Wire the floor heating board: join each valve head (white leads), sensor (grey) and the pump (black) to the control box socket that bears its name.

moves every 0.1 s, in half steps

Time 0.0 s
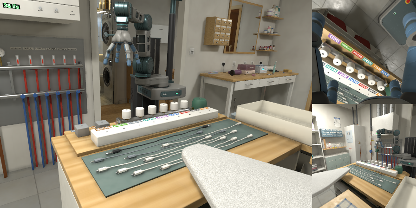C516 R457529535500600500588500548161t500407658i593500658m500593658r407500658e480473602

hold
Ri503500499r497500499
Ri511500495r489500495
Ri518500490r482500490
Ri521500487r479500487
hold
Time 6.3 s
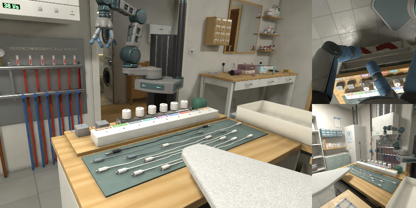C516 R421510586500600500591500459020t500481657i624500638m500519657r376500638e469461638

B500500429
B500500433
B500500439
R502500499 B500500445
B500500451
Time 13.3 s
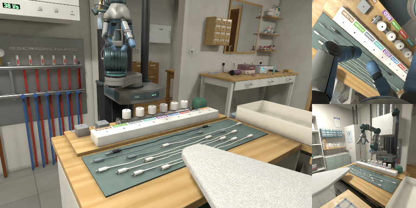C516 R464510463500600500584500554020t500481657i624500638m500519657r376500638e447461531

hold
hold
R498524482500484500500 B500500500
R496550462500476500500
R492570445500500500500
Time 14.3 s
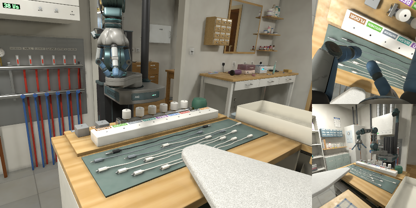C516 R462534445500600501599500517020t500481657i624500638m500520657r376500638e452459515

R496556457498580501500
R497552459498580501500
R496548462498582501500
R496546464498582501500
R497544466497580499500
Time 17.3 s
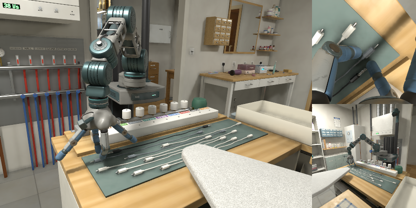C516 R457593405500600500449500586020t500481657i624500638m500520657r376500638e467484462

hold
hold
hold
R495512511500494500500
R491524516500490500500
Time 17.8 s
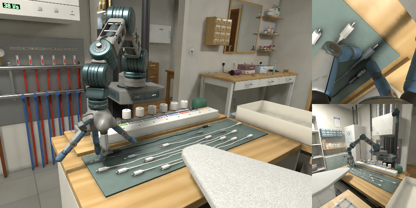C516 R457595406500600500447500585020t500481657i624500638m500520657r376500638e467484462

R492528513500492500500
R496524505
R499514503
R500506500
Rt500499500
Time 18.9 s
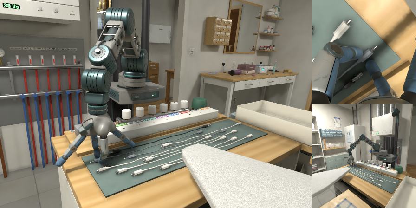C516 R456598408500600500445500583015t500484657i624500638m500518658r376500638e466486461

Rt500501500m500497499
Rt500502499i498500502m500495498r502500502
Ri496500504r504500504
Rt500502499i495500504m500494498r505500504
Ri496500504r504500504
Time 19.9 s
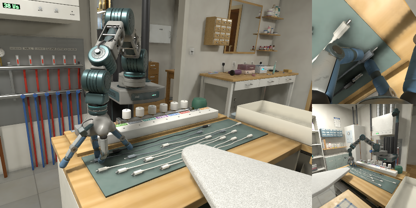C516 R456599407500600500445500583009t500486656i614500646m500514657r386500646e466486460

R502490499i497500502r503500502
R500476500
R500462500
R501438504t500502499
R503420512503504501500e503458534
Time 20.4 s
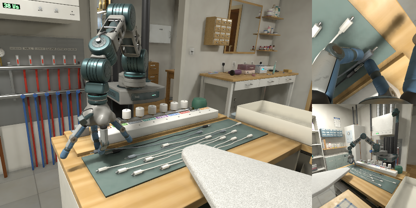C516 R456588408500600500445500583009t500486656i612500648m500514656r388500648e467481464

R514424539514516503500
R524446566523526506500
R534472583527532508500
R535490592529534512500
R531504590529534512500
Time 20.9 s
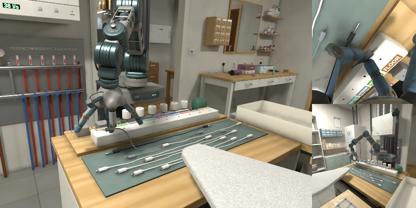C516 R463578427496598520468479593009t500486656i612500648m500514657r388500648e473474472

R530512578527530511500
R523520559521522510500
R514526539514514507500
R507528517
R502524506
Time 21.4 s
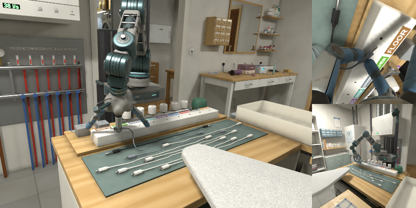C516 R467584439494594533484466593009t500486656i612500648m500514657r388500648e478475471

R501518504
R499514503
R502510503498496508500
R502510503496492519500t500501500
R507510503495490529500
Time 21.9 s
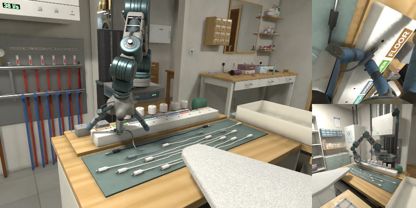C516 R467587439485594532483466593010t500487656i612500648m500515657r388500648e481476470

R507508503493486536500
R507508503493484543500
R507508503490482547500
R504508502491482544500
R502508503492486539500
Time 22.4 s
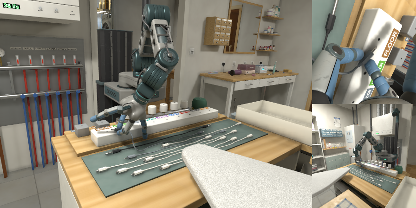C516 R468587440448583521483466592010t500486657i612500648m500514656r388500648e500480471

R501508502494492523500
R499504498497496509500
R498494497
R499480496
R502450499502498499500
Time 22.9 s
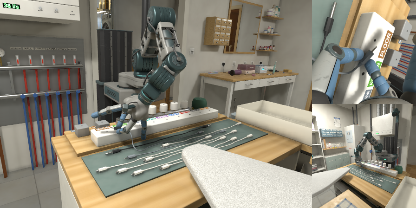C516 R468584439441579519483466592010t500486657i612500648m500515657r388500648e505482471

R505426504506496494500
R512428514519488482500
R518446524535480470500
R522468529541474461500
R523484531541470456500
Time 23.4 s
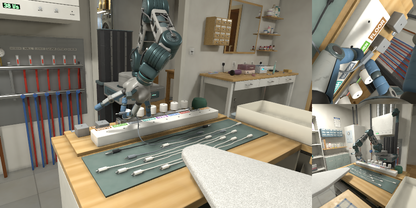C516 R473570445457585530459452578010t500486657i612500648m500515657r388500648e498472479

R522496533537470454500
R524502532536470452500
R524506532533470449500
R523508531532470447500e453496490
R521510532530470447500
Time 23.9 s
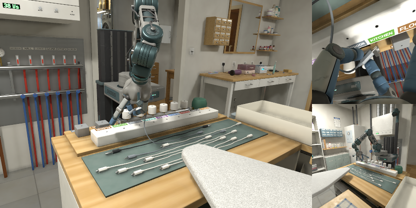C516 R480571454484587547421460546010t500486657i612500648m500515657r388500648e489470479

R521512532527472443500
R524516532525472443500
R523520531520474443500
R518532527517480453500
R512538518510488465500
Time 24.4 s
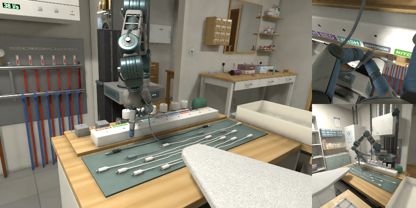C516 R486576462508578562402495520010t500486657i612500648m500515657r388500648e480474473

R507528510506494479500
hold
hold
hold
hold
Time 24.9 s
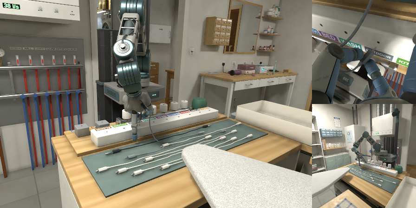C516 R487579462512577563402500519010t500486657i612500648m500515657r388500648e478476470

hold
hold
hold
hold
R501508504t500503499m500495498
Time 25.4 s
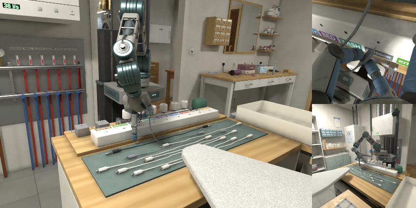C516 R487579462512577563402500519010t500486657i612500648m500515657r388500648e478476470

R502516506t500506497i496500502m500490495r504500503
R501516502t500507496i493500504m500489494r507500505
R501512497i493500504r507500505
R499506496i493500504
R499502498498500501500i494500503r502500501
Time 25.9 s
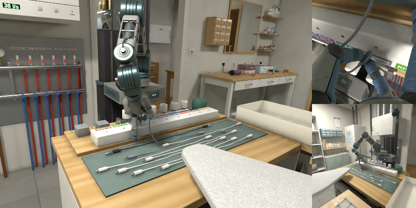C516 R487582463512576563402500519008t500487656i603500653m500514656r395500653e478478468

R499500496496500501500i494500503r499500499
R497498492491500501500
R498496489489500502500i497500502r502500501
R498496489489500502500
R499498491491500501500r504500502
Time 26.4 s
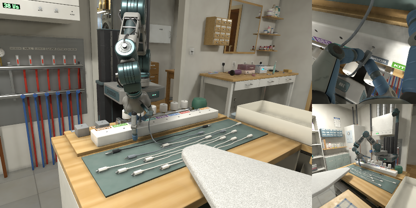C516 R487581461511581557402500519008t500487656i598500656m500514656r396500653e478475471

R499498491491500501500
R499500491491500504500
R499500491491500504500i499500500r503500501
hold
Rr503500501
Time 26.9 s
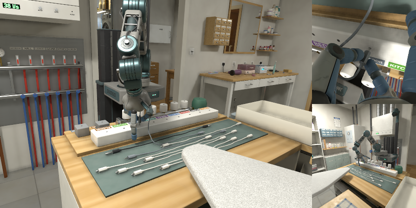C516 R486581459510585552402500519008t500487656i597500656m500514656r401500655e479473474

R499500498
hold
hold
Rt500512494i504500498m500481489r497500499
R501502497t500520488m500470479
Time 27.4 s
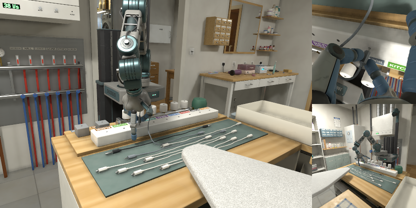C516 R486581459510585552402500519007t500487656i599500655m500513656r401500655e479473474

R502504499t500522486i502500499m500466476r499500499
R501508502i499500501r501500500
R501512502m500467475r502500501
R500514500i498500501
R500516500
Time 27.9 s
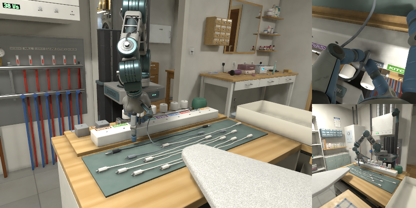C516 R486583459510585552402500519006t500488655i598500655m500513656r402500655e479474472

R500516500
hold
hold
R500502500
R501498497
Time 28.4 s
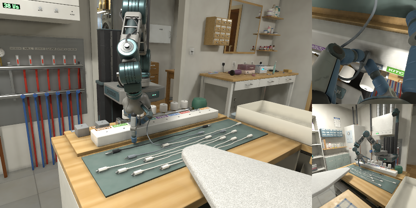C516 R486584459510585552402500519006t500488655i597500656m500513656r402500656e479474472

hold
hold
hold
Rt500519488i502500499m500470479r498500499
R500498500t500509495i512500494m500483490r488500493
Rt500497500i518500489m500500499r481500488
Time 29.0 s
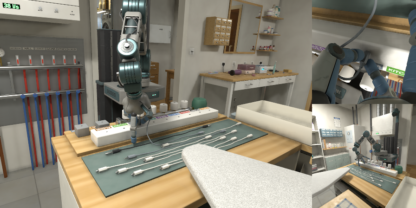C516 R486584459510585552402500519008t500487656i604500653m500513656r395500652e479474472

Rt500493502i519500487m500506502r478500484
Rt500493502i516500488m500507502r484500488
Ri511500492m500507502
R500500500t500498500i505500496m500503500r497500498
Ri502500498r499500499
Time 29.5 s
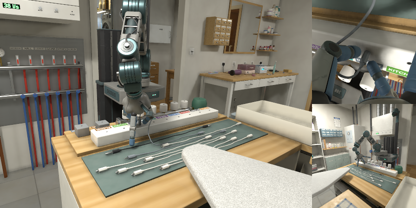C516 R486584458510585552402500519022t500480657i623500639m500521658r376500638e479474472

R500480500t500501500m500499500
R500442500499498498500m500499500
R507418503489494498500
R517416508476486497500
R527432511465478497500
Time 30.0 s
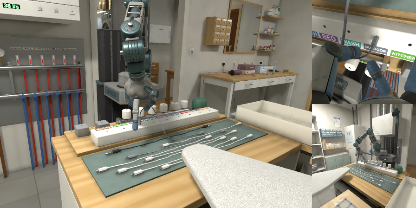C516 R489568459508591541401503512020t500481658i624500638m500520658r376500638e481466485

R531456511460472498500
R537476512457466497500
R542488513458460499500
R550498515463452498500e508492588
R559506516471442500500e504498564
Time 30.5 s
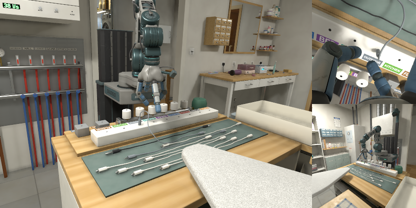C516 R500564461502600507404503473020t500481658i624500638m500520658r376500638e486459514

R565514515478434500500
R573520516488430501500
R576524517496426501500
R573528516500426500500
R573530516502426499500
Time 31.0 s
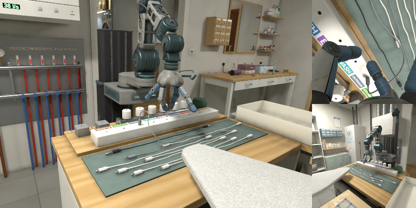C516 R519570465499600500441500419020t500481658i624500638m500520658r376500638e491459515

R576532517501428497500
R575534515499428498500
R573534516499428498500
R573536516500428500500
R573538516500428500500
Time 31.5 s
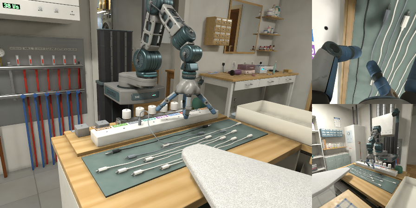C516 R539579469499600500504500400020t500481658i624500638m500520658r376500638e503461507

R572540515499428498500
R570544516501430497500
R559548513502442499500
R542552508500460500500
R522540504499476498500
